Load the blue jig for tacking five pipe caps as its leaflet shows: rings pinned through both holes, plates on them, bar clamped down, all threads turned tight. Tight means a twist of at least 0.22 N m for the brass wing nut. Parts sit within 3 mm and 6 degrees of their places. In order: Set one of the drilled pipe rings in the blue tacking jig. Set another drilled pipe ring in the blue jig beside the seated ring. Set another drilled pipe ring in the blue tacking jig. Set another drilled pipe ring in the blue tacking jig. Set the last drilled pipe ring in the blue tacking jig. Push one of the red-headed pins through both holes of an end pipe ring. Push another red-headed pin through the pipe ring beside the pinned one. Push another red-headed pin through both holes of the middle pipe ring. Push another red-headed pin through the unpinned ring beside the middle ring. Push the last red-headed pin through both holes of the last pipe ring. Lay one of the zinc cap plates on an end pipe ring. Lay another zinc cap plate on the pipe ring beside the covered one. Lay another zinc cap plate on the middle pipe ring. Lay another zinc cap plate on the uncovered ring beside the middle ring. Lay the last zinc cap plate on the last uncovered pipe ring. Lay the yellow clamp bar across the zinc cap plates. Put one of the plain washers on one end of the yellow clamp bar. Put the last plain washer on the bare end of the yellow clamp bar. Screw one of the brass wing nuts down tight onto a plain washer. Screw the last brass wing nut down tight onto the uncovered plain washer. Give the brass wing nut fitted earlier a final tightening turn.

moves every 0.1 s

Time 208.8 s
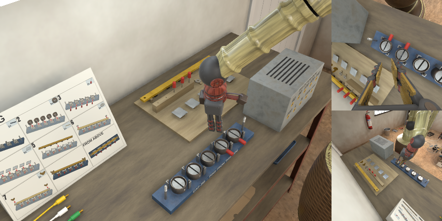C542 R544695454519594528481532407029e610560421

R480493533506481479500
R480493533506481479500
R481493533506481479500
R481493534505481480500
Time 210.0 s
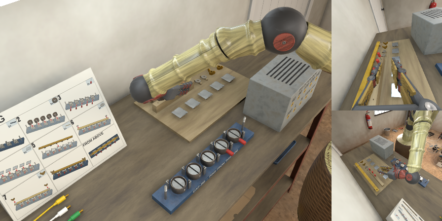C542 R516688497546547575580516442029e572597428

R483497527504484483500
R487500520504487488500
R492503513503491492500
R497502505
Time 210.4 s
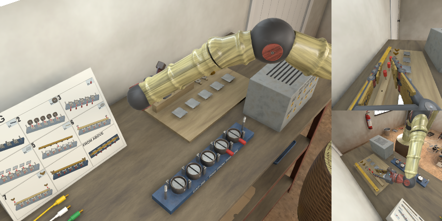C542 R510688505540536584590502456029e569604430

hold
hold
R501498500500499500500
hold
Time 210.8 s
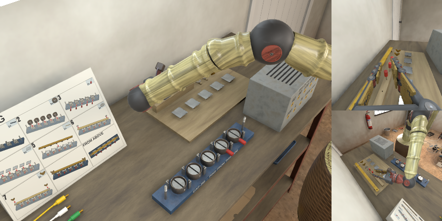C542 R510689506539534586591500459029e569604430

hold
R501506503500500501494
R500514506
R501518505
